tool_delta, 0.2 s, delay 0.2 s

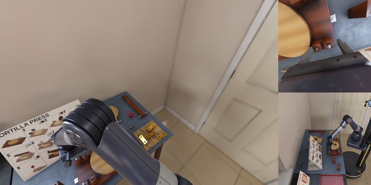R -344 685 268, 0 100 -1, -80 -1 -60, 85. Base. Camera 1566, 0 61 79, 100 0 0

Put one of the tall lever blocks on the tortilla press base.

R534577462500500500502 B500500500
